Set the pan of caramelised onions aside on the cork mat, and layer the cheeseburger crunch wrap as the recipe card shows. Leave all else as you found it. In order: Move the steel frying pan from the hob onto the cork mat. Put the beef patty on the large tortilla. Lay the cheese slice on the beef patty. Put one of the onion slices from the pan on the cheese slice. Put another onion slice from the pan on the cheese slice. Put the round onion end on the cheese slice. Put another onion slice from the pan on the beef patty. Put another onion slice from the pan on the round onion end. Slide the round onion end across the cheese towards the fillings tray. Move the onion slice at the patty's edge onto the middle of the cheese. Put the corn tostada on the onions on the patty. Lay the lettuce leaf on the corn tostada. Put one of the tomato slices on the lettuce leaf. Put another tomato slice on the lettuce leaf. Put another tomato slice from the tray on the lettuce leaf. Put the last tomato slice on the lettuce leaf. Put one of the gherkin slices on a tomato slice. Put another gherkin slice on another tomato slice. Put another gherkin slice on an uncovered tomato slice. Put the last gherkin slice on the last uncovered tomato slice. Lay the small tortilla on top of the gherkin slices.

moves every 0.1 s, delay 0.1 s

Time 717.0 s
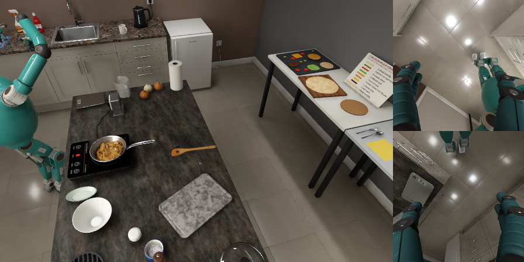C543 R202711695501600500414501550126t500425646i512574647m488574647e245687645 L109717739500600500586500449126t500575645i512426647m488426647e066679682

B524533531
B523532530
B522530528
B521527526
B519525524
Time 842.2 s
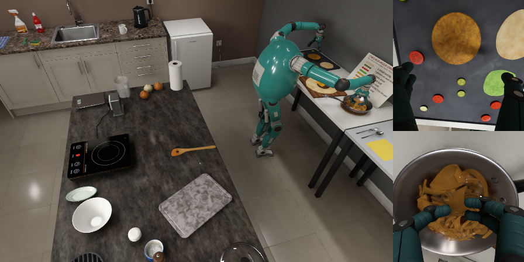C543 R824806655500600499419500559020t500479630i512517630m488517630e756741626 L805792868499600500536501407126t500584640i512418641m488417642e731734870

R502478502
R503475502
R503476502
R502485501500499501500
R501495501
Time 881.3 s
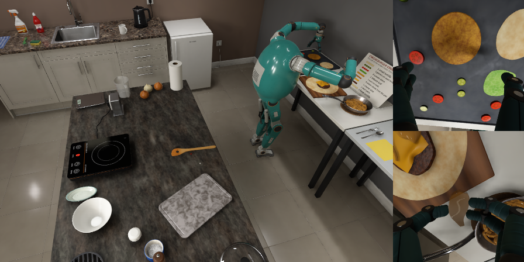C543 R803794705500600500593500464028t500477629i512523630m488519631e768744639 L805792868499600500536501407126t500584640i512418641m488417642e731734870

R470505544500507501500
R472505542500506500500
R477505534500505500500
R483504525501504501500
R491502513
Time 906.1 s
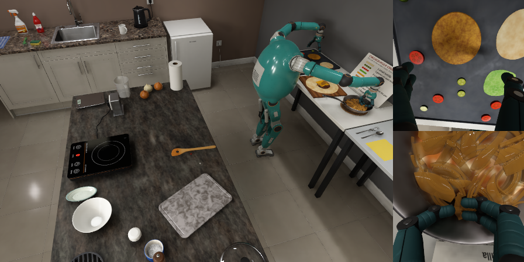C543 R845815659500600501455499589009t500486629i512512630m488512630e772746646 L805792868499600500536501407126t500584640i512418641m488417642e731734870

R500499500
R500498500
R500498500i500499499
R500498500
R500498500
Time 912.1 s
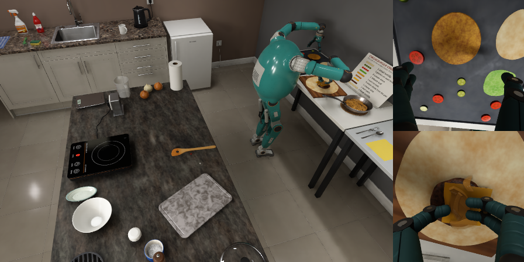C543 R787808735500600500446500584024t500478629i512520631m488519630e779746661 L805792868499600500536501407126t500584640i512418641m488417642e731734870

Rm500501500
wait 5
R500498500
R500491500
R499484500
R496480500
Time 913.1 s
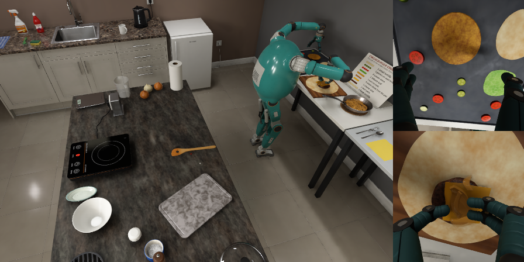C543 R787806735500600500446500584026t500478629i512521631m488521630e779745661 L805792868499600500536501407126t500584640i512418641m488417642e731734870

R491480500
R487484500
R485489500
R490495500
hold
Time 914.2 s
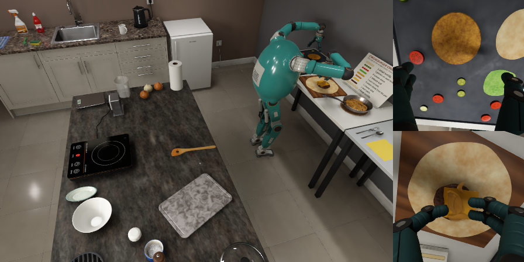C543 R782798735501600498446502584033t500474630i512524631m488524631e779740661 L805792868500600500536501407126t500584640i512418641m488417642e731734870

R510519501496500497500e502504510
R505518500498500498500
R501515500
R500513500
R500509500
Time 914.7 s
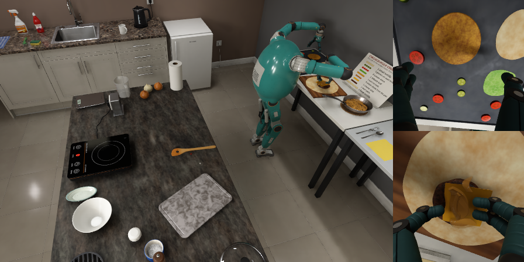C543 R786809735505599491446510584043t500469630i512529631m488530631e780744666 L805792868499600500536501407126t500584640i512418641m488417642e731734870

R500505500
hold
hold
Rt500506500i500496500m500496500
Rt500507500i500495500m500495500
Ri500495500m500495500
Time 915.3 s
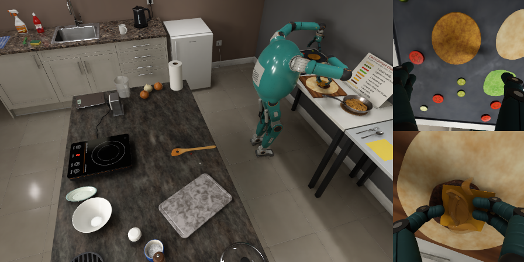C543 R786811735505599491446510584042t500470630i512529631m488529631e780745666 L805792868499600500536501407126t500584640i512418641m488417642e731734870

Ri500495500m500495500
Ri500495500m500495500
Rt500501500i500495500m500495500
Rt500502500i500495500m500495500
Rt500498500i500495500m500501500
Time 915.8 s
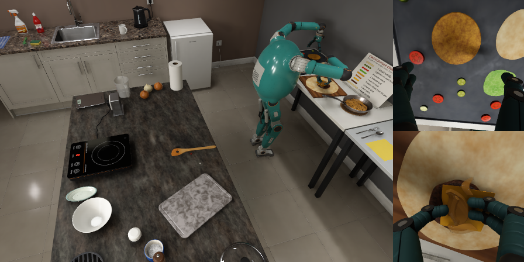C543 R786811735505599492446510584028t500476630i512520631m488522631e780745666 L805792868499600500536501407126t500584640i512418641m488417642e731734870

Ri500495500
Ri500495500
Rt500503499i500500499m500497499
hold
Rt500504498i500500499
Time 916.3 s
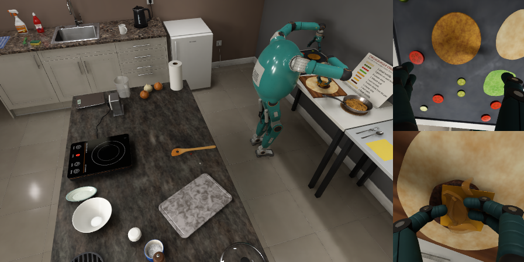C543 R786811735505599492446510584028t500474630i512516631m488522631e780745666 L805792868499600500536501407126t500584640i512418641m488417642e731734870

Rt500503499
hold
hold
R500497500
R500494500
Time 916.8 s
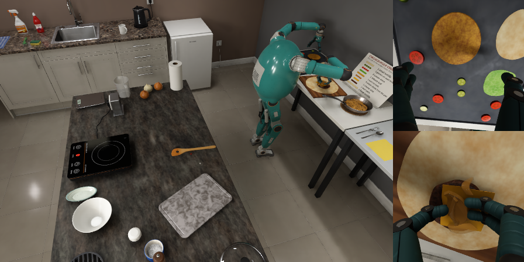C543 R786811735505599492446510584026t500476630i512517630m488521630e780745666 L805792868499600500536501407126t500584640i512418641m488417642e731734870

R500493501
R499494502500498500500
R498495503500493500500
R498498505500487500500
R497499506500484500500
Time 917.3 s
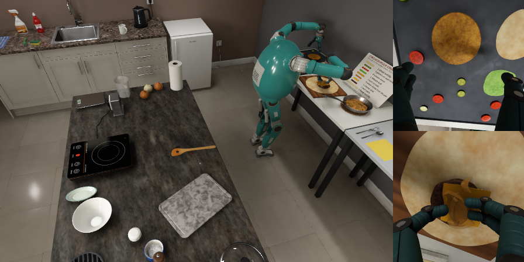C543 R786807736506599492443510581026t500476630i512517630m488521630e780743666 L805792868499600500536501407126t500584640i512418641m488417642e731734870

R496500507500483500500
R496500507501483500500
R496501507501484501500
R497501506500484501500
R497501506500485500500
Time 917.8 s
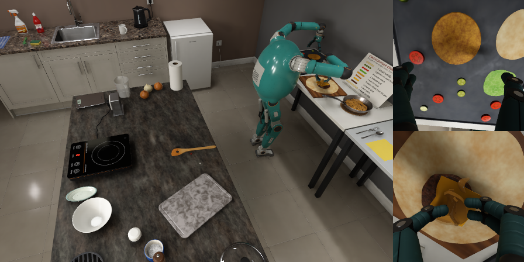C543 R784807740507600495420509559026t500476630i512517630m488521630e781743668 L805792868499600500536501407126t500584640i512418641m488417642e731734870

R498503504500490500500
R499506502500495500500
R500508501
R500507501
R500504500
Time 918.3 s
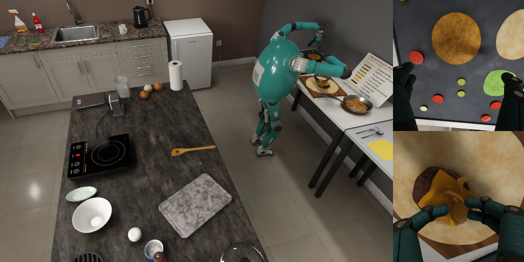C543 R783810742508600496411509545026t500476630i512517630m488521630e781744670 L805792868499600500536501407126t500584640i512418641m488417642e731734870

hold
hold
hold
hold
hold
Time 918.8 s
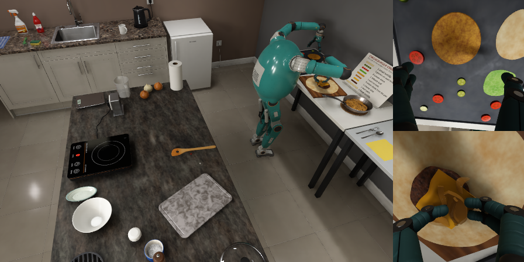C543 R783811742508600496412509546026t500476630i512517630m488521630e781745670 L805792868499600500536501407126t500584640i512418641m488417642e731734870

hold
hold
hold
hold
hold
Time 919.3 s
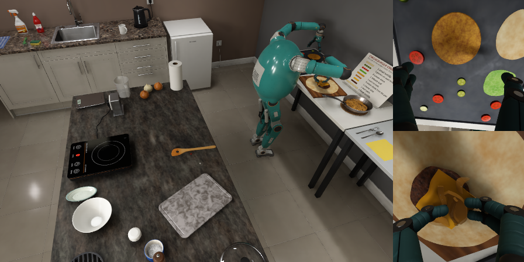C543 R783811742508600496412509546026t500476630i512517630m488521630e781745670 L805792868499600500536501407126t500584640i512418641m488417642e731734870

Rt500502499i500499500
Rt500501500i500499500m500499500
Rt500499500i500501500m500501500
Rt500497500i500503500m500503500
Rt500496500i500504500m500504500
Ri500508500m500504500
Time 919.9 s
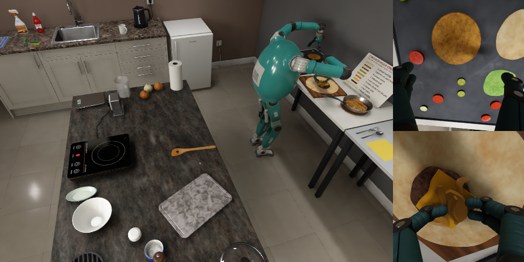C543 R783811742508600496412509546031t500473630i512519630m488523631e781745670 L805792868499600500536501407126t500584640i512418641m488417642e731734870

hold
Rt500500499
Rm500501500
hold
Rt500501500
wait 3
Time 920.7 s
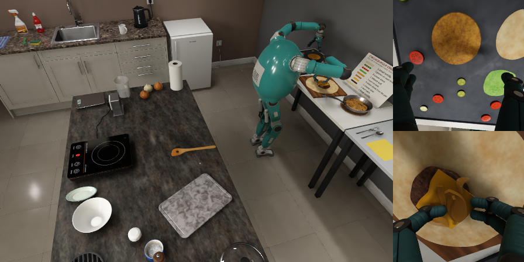C543 R783811742508600496412509546036t500473629i512526630m488526631e781745670 L805792868499600500536501407126t500584640i512418641m488417642e731734870

R500499500
R500495500
R499490499
R498484497501500502500
R495481493502500503500
R492484487503500505500
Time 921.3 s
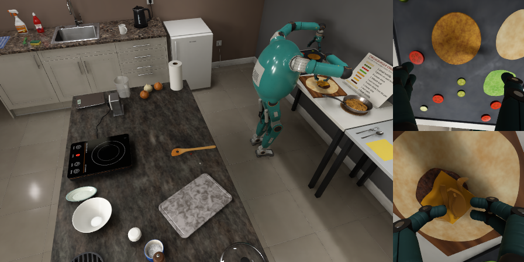C543 R782804740506600497411506546036t500473629i512526630m488526631e781742667 L805792868499600500536501407126t500584640i512418641m488417642e731734870

R492488486503500506500
R495494491
R498498497
hold
hold
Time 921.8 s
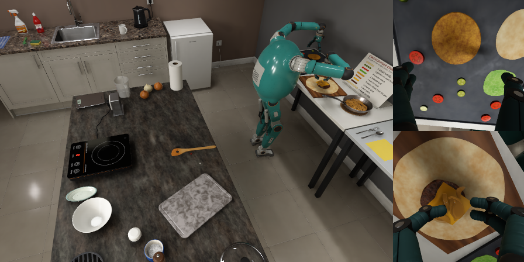C543 R780801736500600500411500546036t500473629i512526630m488526631e779741662 L805792868499600500536501407126t500584640i512418641m488417642e731734870

R498506496500508501500t500505500i500495500m500495500
R496511493500516501500
R495513492500517500500i500495500m500495500
R496513494500515499500t500503500i500496500m500496500
R498514496500509500500m500497500
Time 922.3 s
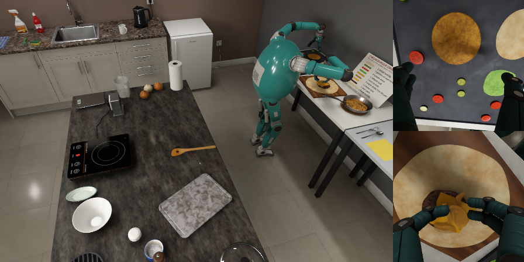C543 R778806734500600500423500564026t500478629i512521630m488521631e778743659 L805792868499600500536501407126t500584640i512418641m488417642e731734870

R500514499t500502500
R500512500t500501499i500497499m500497499
R500509500t500501500i500499500m500499500
R500505500t500502499i500498499m500498499
Rt500501501i500501501m500501501
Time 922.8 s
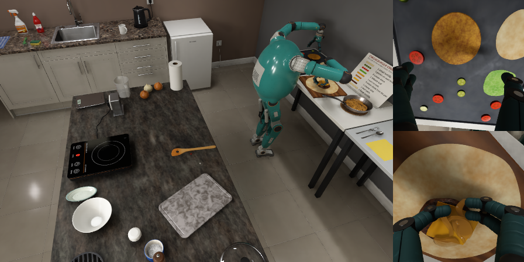C543 R777812733500600500426500567021t500480629i512518630m488518630e778747658 L805792868499600500536501407126t500584640i512418641m488417642e731734870

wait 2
Rt500504500i500496500m500496500
Rt500505500i500495500m500495500
Rt500505500i500495500m500495500
Rt500504500i500495500m500495500
Rt500503500i500495500m500495500
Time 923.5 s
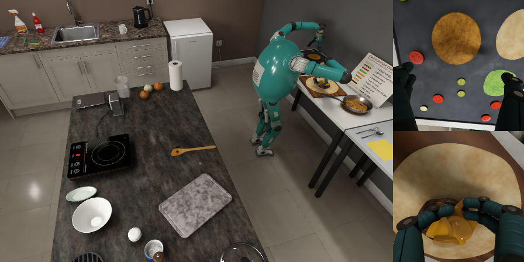C543 R777812733500600500426500567011t500486630i512514631m488514631e778747658 L805792868499600500536501407126t500584640i512418641m488417642e731734870

Rt500503500i500495500m500495500
Rt500498500i500495500m500499500
Ri500495500m500500499
Ri500495500
Ri500495500
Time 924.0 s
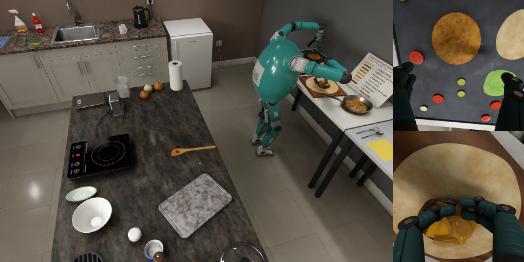C543 R778812733500600500426500567007t500486630i512507631m488511632e778747658 L805792868499600500536501407126t500584640i512418641m488417642e731734870

Ri500495500
Rt500503499i500499499m500498499
Rt500504499i500500499m500497499
Rt500506500i500502500m500495500
Rt500502499i500498500m500498499
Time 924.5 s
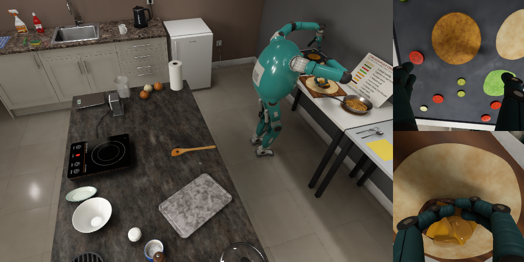C543 R778812733500600500426500567003t500487629i512503630m488511631e778747658 L805792868499600500536501407126t500584640i512418641m488417642e731734870

hold
Rt500502498i500496499m500497497
Rt500502499m500497498
hold
hold
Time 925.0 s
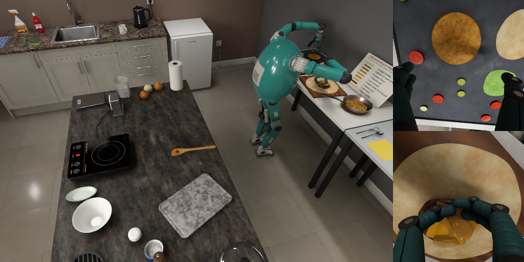C543 R777812733500600500426500567001t500488629i512500630m488511631e778747658 L805792868499600500536501407126t500584640i512418641m488417642e731734870

hold
hold
hold
hold
R500499500
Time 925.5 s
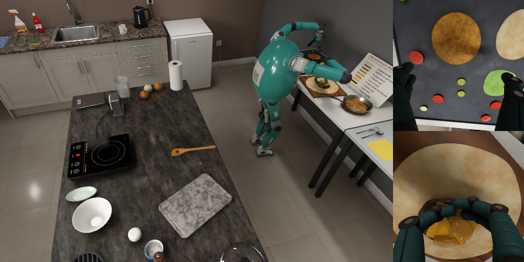C543 R777812733500600500426500567000t500488629i512500630m488511632e778747658 L805792868499600500536501407126t500584640i512418641m488417642e731734870

R500498500e501495500
R500497500
R500497500
R500495500t500501500
R500494500
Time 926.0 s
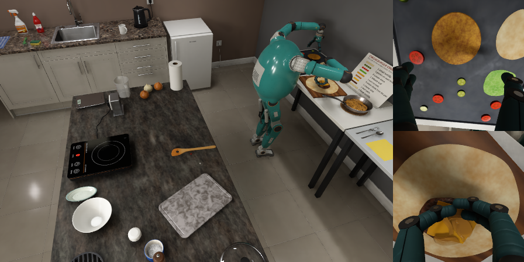C543 R778810733500600500426500567000t500488629i512500630m488511632e778745658 L805792868499600500536501407126t500584640i512418641m488417642e731734870

R500492500
R500491500
R502492499
R505494498
R508495498
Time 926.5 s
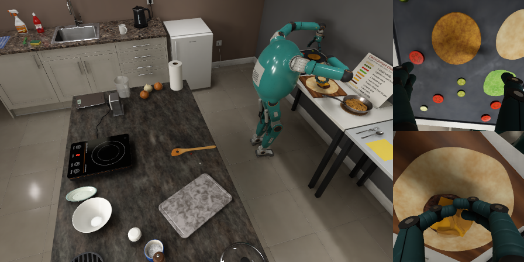C543 R778806733500600500426500567000t500488629i512500630m488511632e778743658 L805792868500600500536501407126t500584640i512418641m488417642e731734870

R508497498
R505498499
hold
R500500500
hold
R501500500
R506498498
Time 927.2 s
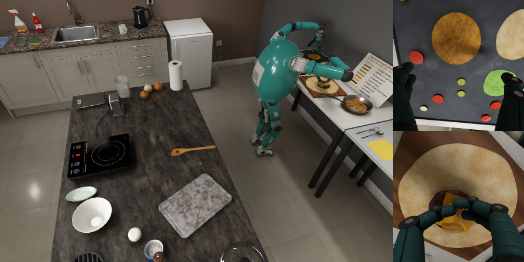C543 R781805732500600500426500567000t500488629i512500630m488511632e778742657 L805792868499600500536501407126t500584640i512418641m488417642e731734870

R511496497
R513496496502500502500
R514498497504500505500
R515500498507500507500
R515501499508500508500
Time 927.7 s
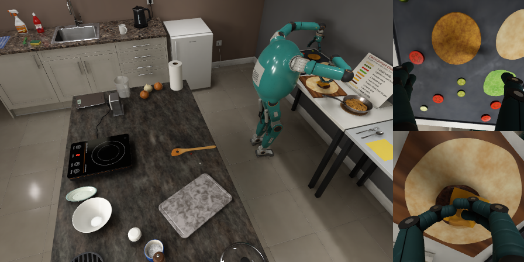C543 R787804731495600504426493567000t500488629i512500630m488511632e776742654 L805792868500600500536501407126t500584640i512418641m488417642e731734870

R511505499506500506500
R507507500503500503500
R503508501
R501508503
R501506505
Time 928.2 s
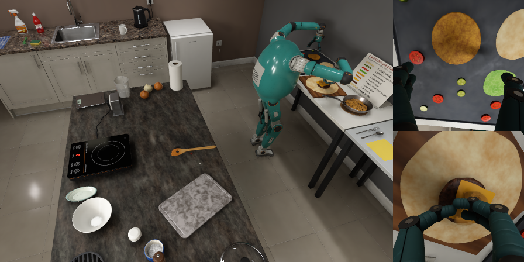C543 R791807731487598511427483566000t500488629i512500630m488511632e776746653 L805792868499600500536501407126t500584640i512418641m488417642e731734870

R501503507
R501502508
R500502507
R500501504
hold
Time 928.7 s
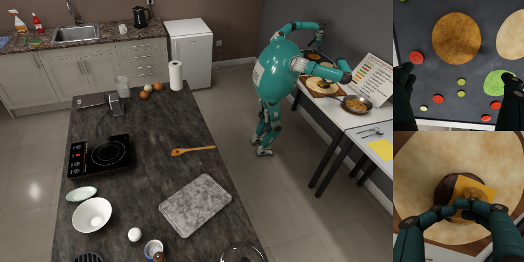C543 R792809734487599511427483566000t500488629i512499630m488511632e777747656 L805792868499600500536501407126t500584640i512418641m488417642e731734870

hold
R500501499m500498499
Rt500501500m500499500
R500501498t500499500i500501500m500501500
Rt500497500i500502500m500502500
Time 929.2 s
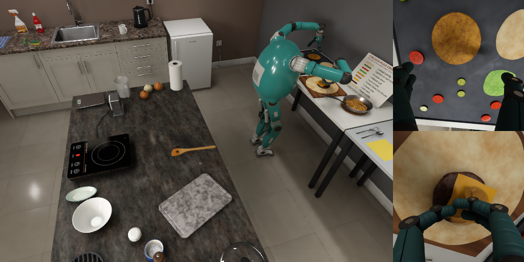C543 R792809734487599511427483566000t500488629i512499630m488511632e777747656 L805792868499600500536501407126t500584640i512418641m488417642e731734870

R500501498t500496500i500504500m500504500
Rt500495500i500505500m500505500
Rt500490500i500519500m500510499
Rt500493500i500518501m500507499
R500499500t500496500m500504499
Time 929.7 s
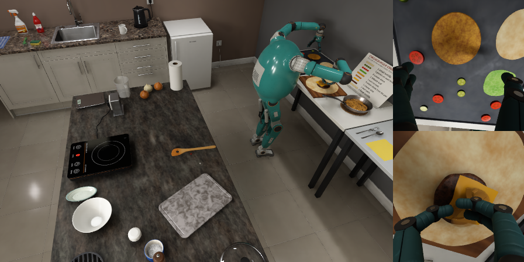C543 R792809733487599511427483566018t500480629i512511630m488519631e776747656 L805792868499600500536501407126t500584640i512418641m488417642e731734870

R500497500
R500489500
R500481501
R500477507497500497500
R500476513494500494500
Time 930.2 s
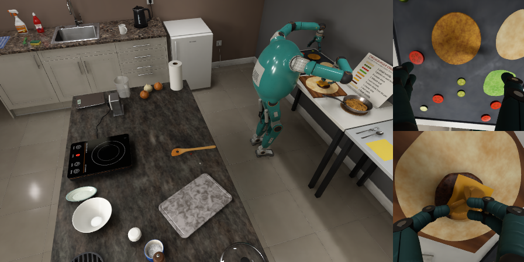C543 R792804734487599512427483566026t500478629i512520630m488521631e777745655 L805792868499600500536501407126t500584640i512418641m488417642e731734870

R500477518493500492500
R501480518492500492500e509480527
R501489511495500495500
hold
hold
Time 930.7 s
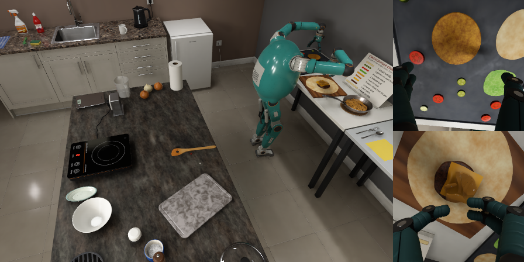C543 R792794741500600500426500568026t500478629i512521631m488521631e781736667 L805792868500600500536501407126t500584640i512418641m488417642e731734870

hold
R501487494500500499500 L506504504
R502475485 L512510507
R504477467499500497500 L518515509
R506485450499500496500 L521518510
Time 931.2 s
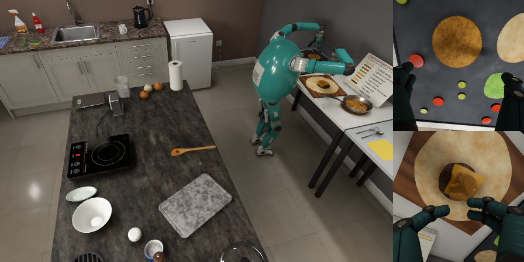C543 R793788738501600500426501568026t500478629i512521631m488521631e780733664 L808794869499600500536500407126t500584640i512418641m488417642e733736868

R508488442499499496500 L518515509500500499500
R508488442499499496500 L513511507
R507489443499500495500e468486454 L506506504
R508489443499500495500
R508489443499500496500 L500500501
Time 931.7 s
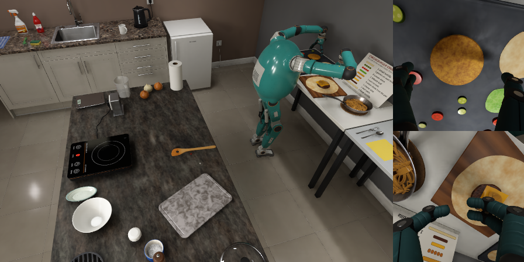C543 R797781708510600499426508567026t500478629i512521631m488521631e767726638 L816801873500600500536500407126t500584640i512418641m488417642e742740860

R508489443499500496500
R508489443499500496500
R508490446498500496500
R507491455498500496500
R505493466499500497500
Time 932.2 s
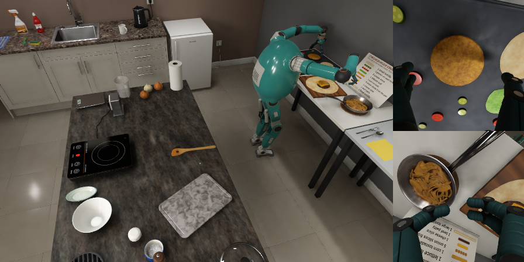C543 R802774673518598496427516567026t500478629i512521631m488521631e742719618 L816801873500600500536500407126t500584640i512418641m488417642e742740860

R503496482 L500500500
R501499495500500499500
R500500500
hold
R500500500 L500501500
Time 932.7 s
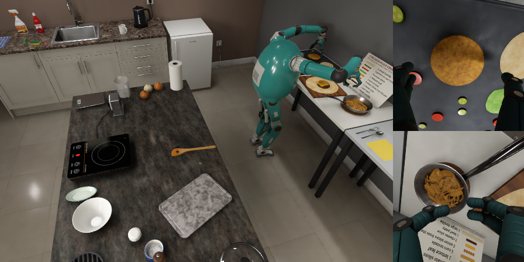C543 R803773667521598496427518566026t500478629i512521631m488521631e738718616 L816801873500600500536500407126t500584640i512418641m488417642e742740861

L501510499
L501521499
L501525499
L501523499
L500519500
